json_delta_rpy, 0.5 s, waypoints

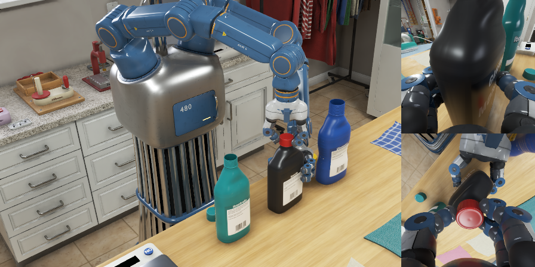R 636 -24 1127, 0 0 -100, 70 71 1, 28, tips 0 -26 115, 16 24 116, -15 25 116. L 637 4 1003, 60 -79 -9, -80 -60 0, 62, tips 0 50 116, 15 -34 117, -15 -34 117. Camera 1395 -824 1765, -72 49 -49, 60 80 -7

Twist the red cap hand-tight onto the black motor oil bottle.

{"right": {"position": {"x": -2.6, "y": 3.6, "z": -4.9}, "rotation": {"roll": -0.2, "pitch": 0.4, "yaw": -60.7}, "grip": 0.12, "thumb": {"thumb_x": 0.0, "thumb_y": 15.4, "thumb_z": -7.8}, "index": {"index_x": -6.0, "index_y": -12.0, "index_z": -5.0}, "middle": {"middle_x": 4.5, "middle_y": -13.9, "middle_z": -6.8}}, "left": {"position": {"x": 0.9, "y": 0.0, "z": 0.0}, "rotation": {"roll": -0.1, "pitch": 0.1, "yaw": 0.2}, "grip": 0.41, "thumb": {"thumb_x": 0.0, "thumb_y": -19.8, "thumb_z": -2.9}, "index": {"index_x": 0.0, "index_y": 14.3, "index_z": -4.4}, "middle": {"middle_x": 0.0, "middle_y": 14.4, "middle_z": -4.3}}}
